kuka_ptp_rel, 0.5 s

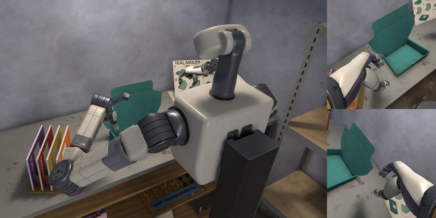R joints 30 47 -12 99 65 -65 -13, 613 -315 1155, 23 13 -96, 84 48 27, 47, tips 15 16 125, 24 77 125, 7 78 126, -10 40 66, -21 39 59. L joints 31 45 -33 119 51 -76 42, 505 155 1101, -11 -30 -95, -98 19 6, 52, tips 15 -13 124, 23 -81 125, 6 -80 125, -10 -40 66, -22 -39 60. Torso joints 878. Base. Camera -527 625 1923, 69 -49 -54, -53 -84 8

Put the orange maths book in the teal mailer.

R: PTP_REL {A1 0.02, A2 -0.02, A3 -0.01, A4 -0.07, A5 0.02, A6 0.01, A7 -0.05}
R: GRIP(47.6)
L: PTP_REL {A1 -3.63, A2 1.91, A3 3.70, A4 0.56, A5 -3.62, A6 -5.62, A7 16.86}
L: GRIP(52.3)
